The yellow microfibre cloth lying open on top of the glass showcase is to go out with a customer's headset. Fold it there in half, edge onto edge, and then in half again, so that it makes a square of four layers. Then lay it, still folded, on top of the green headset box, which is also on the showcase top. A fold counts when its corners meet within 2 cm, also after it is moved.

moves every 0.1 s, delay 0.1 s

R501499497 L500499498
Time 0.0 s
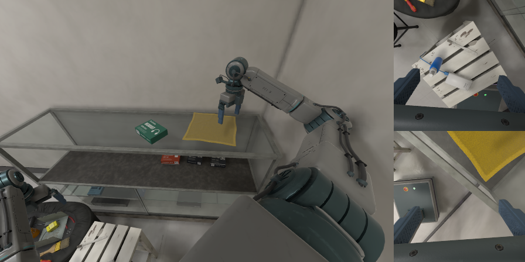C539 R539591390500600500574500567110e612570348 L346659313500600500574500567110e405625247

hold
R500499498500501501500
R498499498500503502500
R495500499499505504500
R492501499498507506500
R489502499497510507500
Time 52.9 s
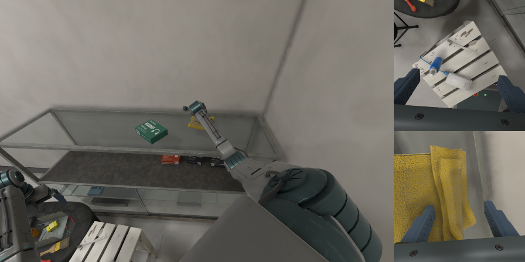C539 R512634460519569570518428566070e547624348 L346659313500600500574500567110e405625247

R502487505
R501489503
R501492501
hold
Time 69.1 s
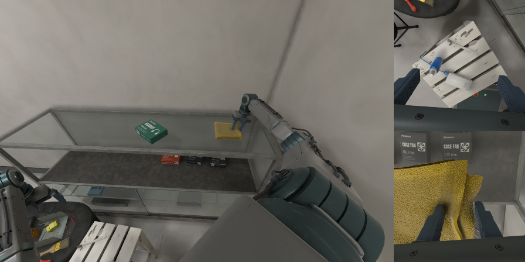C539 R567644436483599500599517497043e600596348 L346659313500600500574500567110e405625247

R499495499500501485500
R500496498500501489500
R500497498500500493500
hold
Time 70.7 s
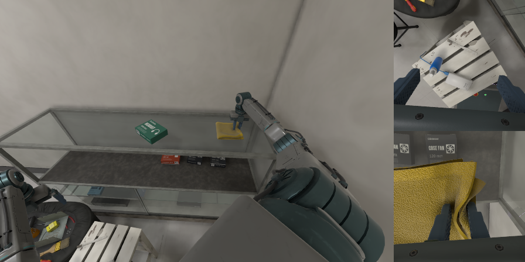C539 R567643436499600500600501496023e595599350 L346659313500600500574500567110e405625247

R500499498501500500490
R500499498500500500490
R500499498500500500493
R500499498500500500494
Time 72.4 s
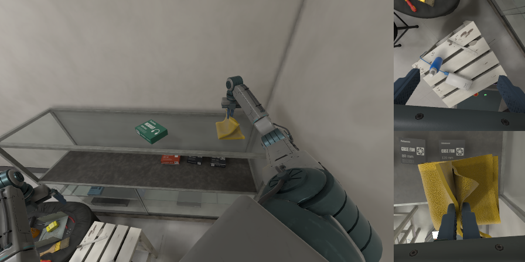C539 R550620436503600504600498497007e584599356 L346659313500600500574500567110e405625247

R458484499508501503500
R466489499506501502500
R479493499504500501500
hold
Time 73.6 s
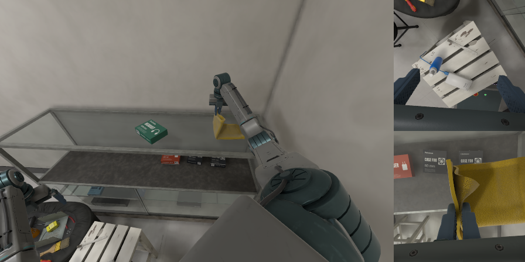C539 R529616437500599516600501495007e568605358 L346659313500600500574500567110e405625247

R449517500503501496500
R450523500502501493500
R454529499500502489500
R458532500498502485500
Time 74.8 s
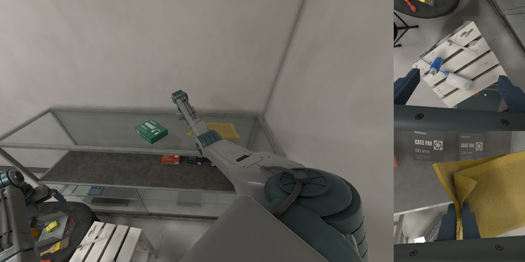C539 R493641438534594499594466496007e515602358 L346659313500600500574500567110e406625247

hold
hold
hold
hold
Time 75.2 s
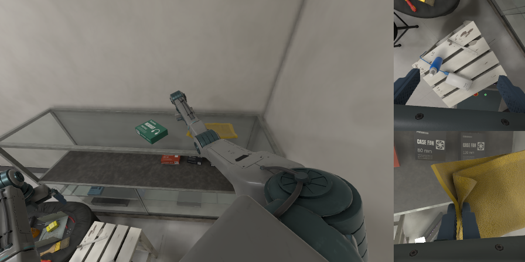C539 R492641438534594499594466496007e514602358 L346659313500600500574500567110e405625247

hold
R500498498500500499538
hold
hold
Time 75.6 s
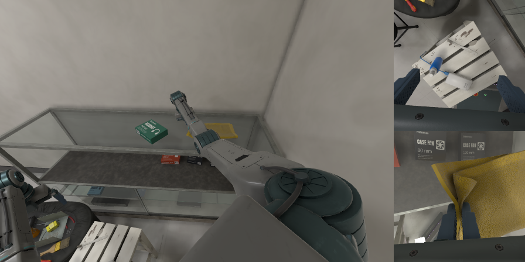C539 R492641438534594499594466496007e514602358 L346659313500600500574500567110e405625247

hold
hold
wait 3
R500496498
R499489498
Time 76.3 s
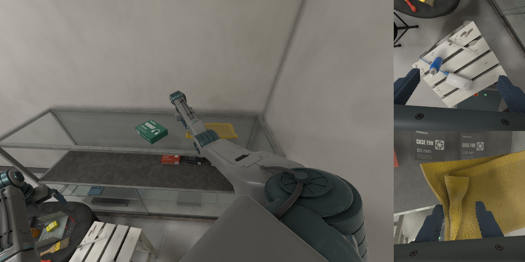C539 R492641438534594499594466496045e514601358 L346659313500600500574500567110e405625247

R497480499501500501500
R496472499505500501500
R496469498510500502500
R502473497512500505500
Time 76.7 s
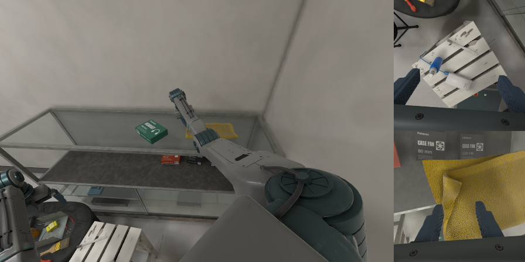C539 R491636439534594500594466496045e513601358 L346659313500600500574500567110e406625247

R510480496512499509500
R520485497510499514500
R527488497507498517500
R533487496503498518500
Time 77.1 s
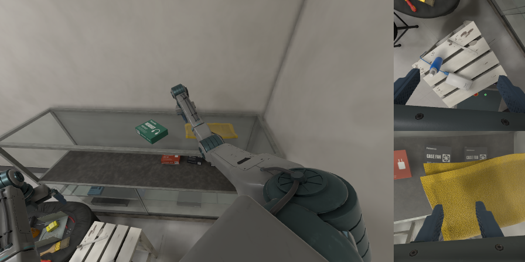C539 R494629438525596513597475493045e522608357 L346659313500600500574500567110e406625247

R536487495500497517500
R533487495498498514500
R526489496497498510500
R515492497498499506500
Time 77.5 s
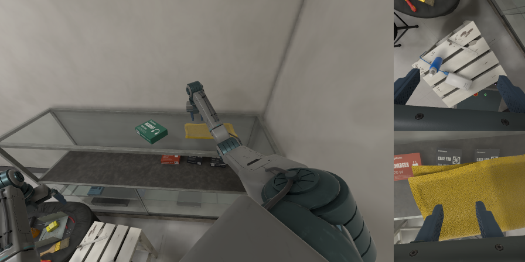C539 R505625437504599515600497495045e544611358 L346659313500600500574500567110e405625247

hold
hold
R500498498
hold
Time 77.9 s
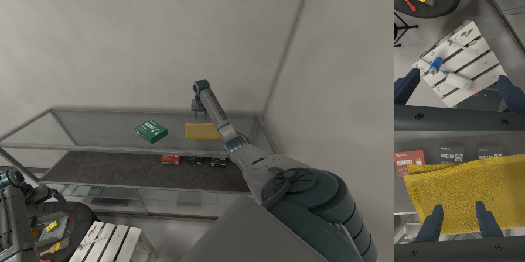C539 R508624437500599514600500496045e547610358 L346659313500600500574500567110e405625247

hold
hold
R499503504499500499540
R496508510498501499540
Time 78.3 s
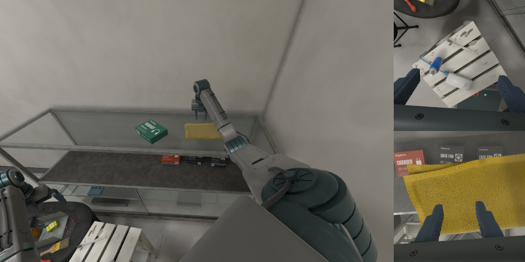C539 R508624437500599514600500496045e547610358 L346659313500600500574500567110e405625247

R492514518497501498540
R491518524497502498540
R490520527497502498540
R491521528497502498536
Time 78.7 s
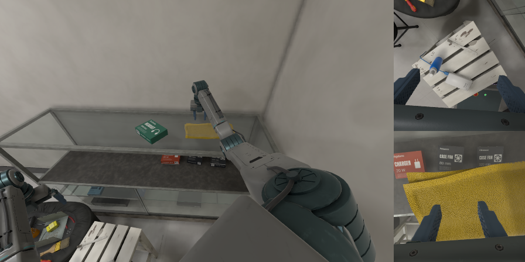C539 R506628443502599511600498495062e541607360 L346659313500600500574500567110e405625247

R491523525497501498500
R492524522498501498500
R494523515
R497519509
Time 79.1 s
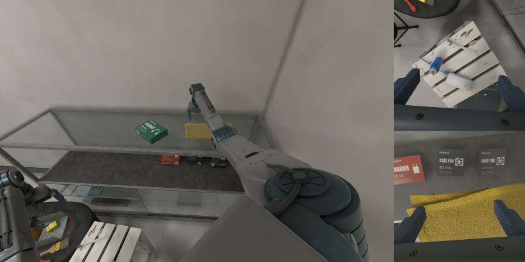C539 R503638453505600506600496493098e529597364 L346659313500600500574500567110e405625247

R499512503
R500505500
hold
hold
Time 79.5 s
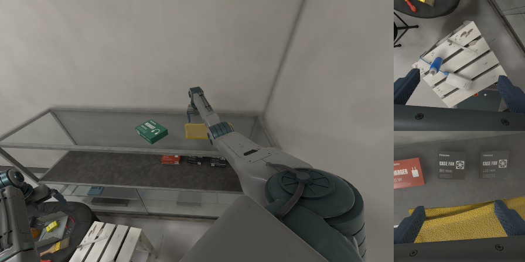C539 R503642455505600506600495493098e528596365 L346659313500600500574500567110e405625247

hold
R500502498
R500506497
R500508497
R500507497
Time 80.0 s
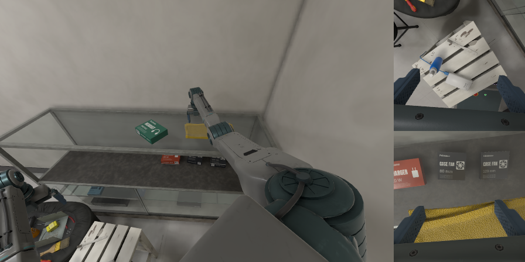C539 R503643455505600507600495493098e528596365 L346659313500600500574500567110e405625247

hold
hold
hold
R500500498
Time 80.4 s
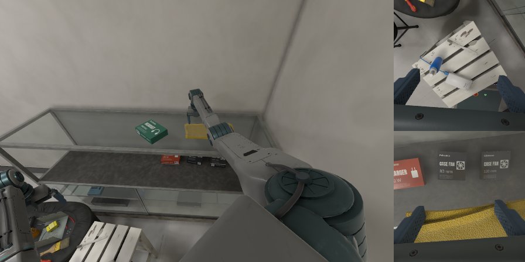C539 R502645455505600507600495493098e528596364 L346659313500600500574500567110e405625247

R500501498
hold
hold
R500498498
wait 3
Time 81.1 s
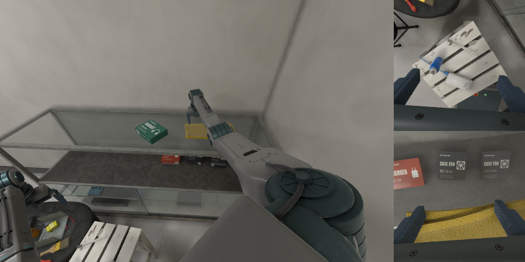C539 R502645455505600507600496493098e528596365 L346659313500600500574500567110e405625247

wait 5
R500498498500500500509
hold
hold
hold
hold
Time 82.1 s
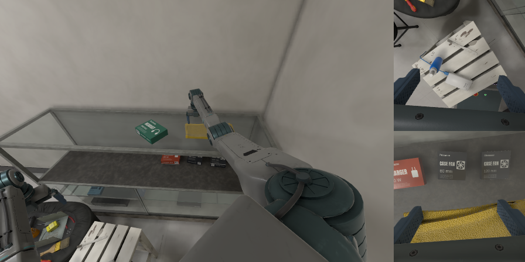C539 R502645455505600506600495493107e527596364 L346659313500600500574500567110e405625247

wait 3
R500491498
R500485497
R500485498
hold
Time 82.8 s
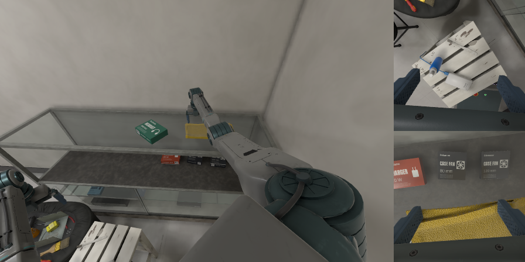C539 R502642455505600507600495493107e528596364 L346659313500600500574500567110e405625247

R501495498
hold
hold
hold
hold
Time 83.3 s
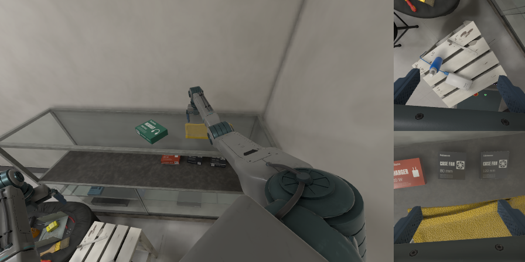C539 R502641455505600507600495493107e528595365 L346659313500600500574500567110e405625247

hold
R500497497
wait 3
R498498497501496501460
R495497497501491502460
R491497496501486503460
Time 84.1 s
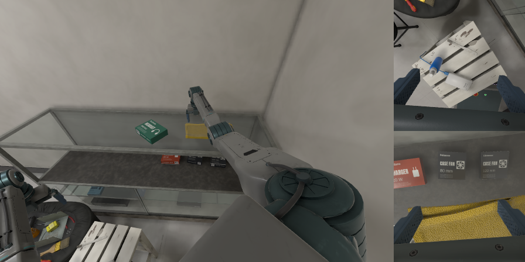C539 R502641455504600507600496495107e528597364 L346659313500600500574500567110e405625247

R489496496501482504500
R487496495502480505460
R486496495502479505460
R486496496502479505467
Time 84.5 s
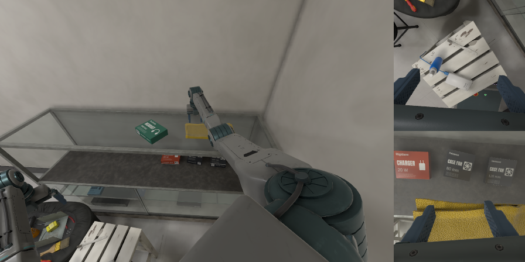C539 R499641454499600508599500512067e529598364 L346659313500600500574500567110e405625247

R486496496502479505500
R486496496502479505500
R487496496502479505500
R487496496502479505500
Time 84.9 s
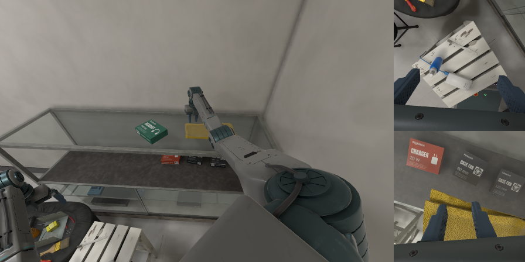C539 R494640453491599509593505536034e529600363 L346659313500600500574500567110e405625247

R486496496502479506500
R486496495502479505500
R486496495502479505500
R486496495502479505500
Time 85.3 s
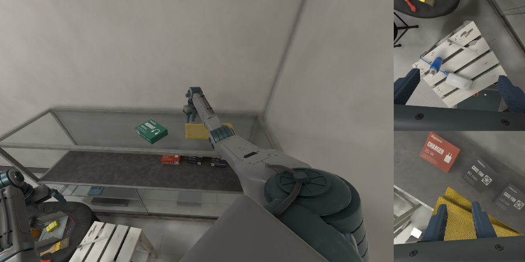C539 R490639452483598508581509558034e529600363 L346659313500600500574500567110e405625247

R487496496502479505500
R489498496501479505500
R491500497502479505500
R494504497502479505500
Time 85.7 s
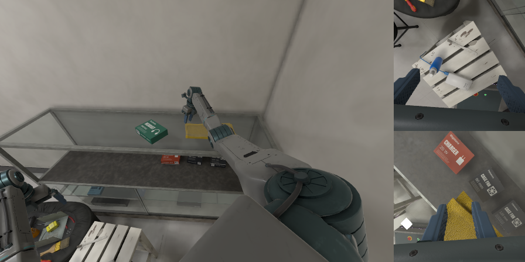C539 R485639452475597504561512578034e528598364 L346659313500600500574500567110e405625247

R497506498502480505500
R500506497501483505500
R501504498501487504500
R501502497501492502500
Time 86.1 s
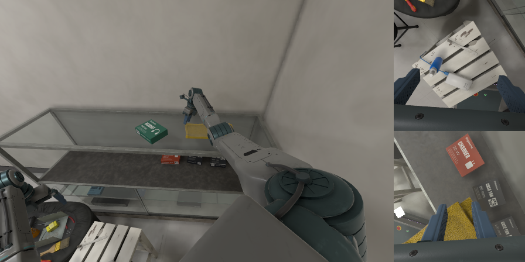C539 R484641451470595500544514589034e528596365 L346659313500600500574500567110e405625247

hold
hold
hold
R500502498
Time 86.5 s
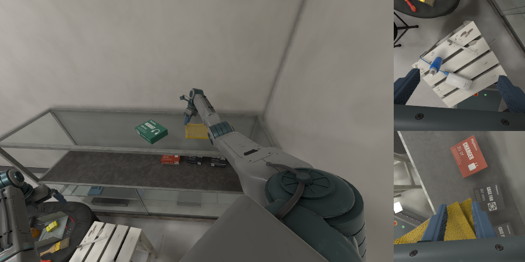C539 R484642451468595499537514592034e528595365 L346659313500600500574500567110e405625247

R501506499
R501508499
R500507499
R500504498
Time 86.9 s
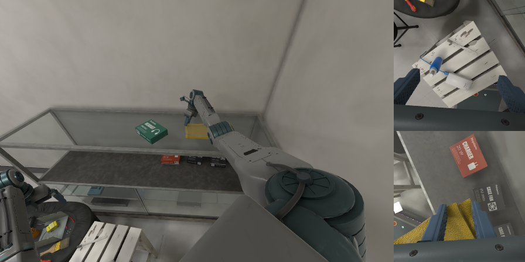C539 R484645452468595499537514592034e528595365 L346659313500600500574500567110e405625247

hold
hold
R500501498499500500500
hold
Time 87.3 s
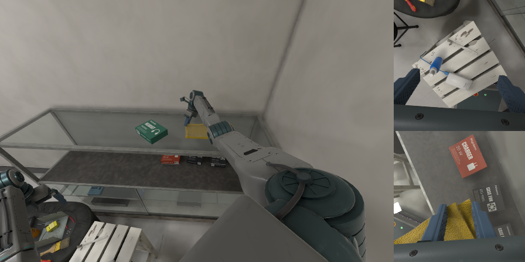C539 R484645452468595499537513592034e528595366 L346659313500600500574500567110e405625247

hold
hold
R500502497500500500490
R500502497500500500490
R500501497500500500490
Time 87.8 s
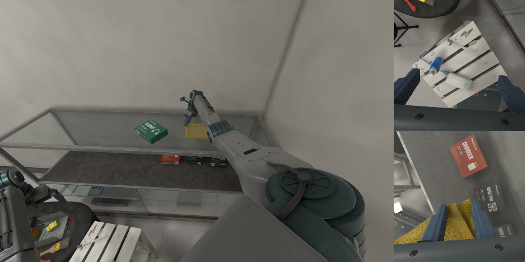C539 R484645452468595499537514592034e527594366 L346659313500600500574500567110e405625247

hold
R500501498499500500492
hold
R500501497
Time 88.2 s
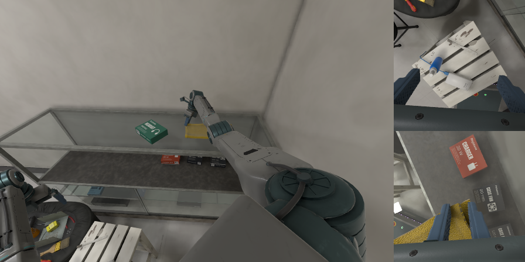C539 R484645452468595499537514592024e527594365 L346659313500600500574500567110e405625247

hold
hold
hold
hold
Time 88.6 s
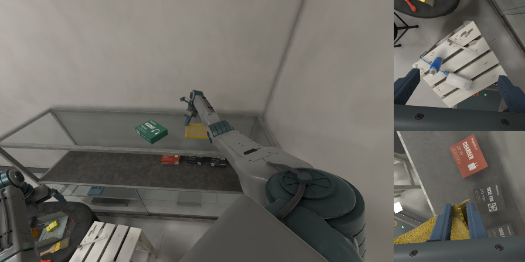C539 R484645452468595498537514592020e527594366 L346659313500600500574500567110e405625247

R501501497500500500503
hold
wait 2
R500501497500500500497
hold
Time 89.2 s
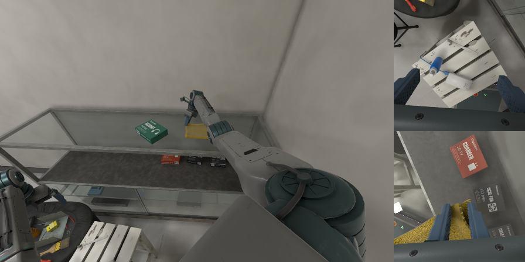C539 R484645452468595499537514592023e528594366 L346659313500600500574500567110e405625247

hold
R500501498500501500509
hold
hold
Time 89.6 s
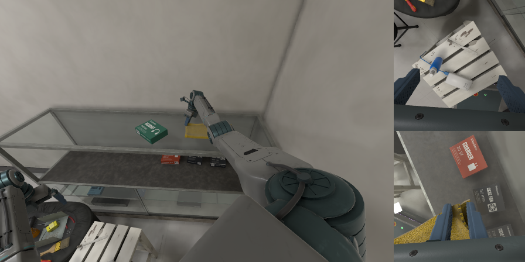C539 R484645452468595499537514592020e528595365 L346659313500600500574500567110e405625247

hold
R500489498
R501481497
R501481498
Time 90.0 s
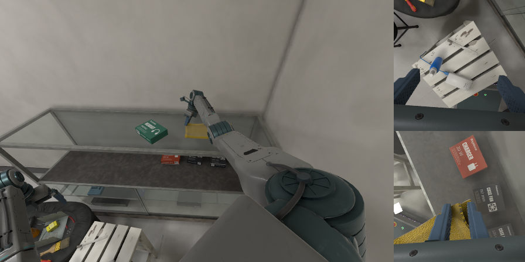C539 R484643452468595499537514592022e528595365 L346659313500600500574500567110e405625247

R501487497
hold
hold
hold
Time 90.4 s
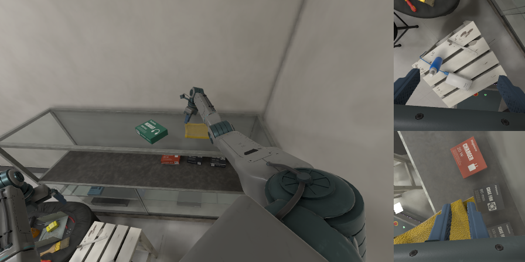C539 R484640452468595499537514592022e528595365 L346659313500600500574500567110e405625247

hold
R501500496501497500522
R502501494501493500500
R503503492503490500500
R503505491503488500500
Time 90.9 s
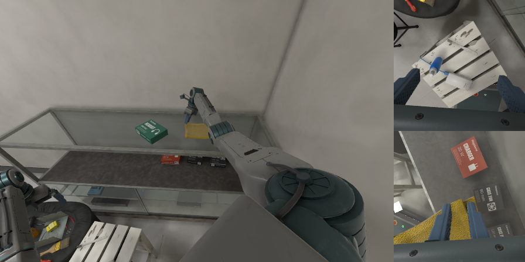C539 R484641451468595499535513593022e529595365 L346659313500600500574500567110e405625247

R503508492503491500500
R502509495
R501508497501498500500
R500507497
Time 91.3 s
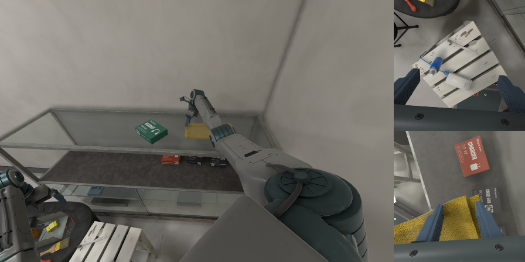C539 R485644450468595498524510596044e530598364 L346659313500600500574500567110e405625247

hold
hold
hold
hold
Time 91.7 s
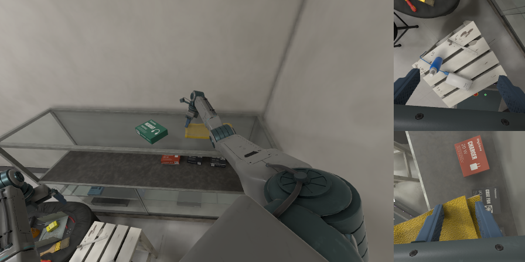C539 R485645450468595498524510597044e530599364 L346659313500600500574500567110e405625247

R500501498499500500490
R500501498499500500490
R500501498499500500490
R500500498
R501500498500500500496
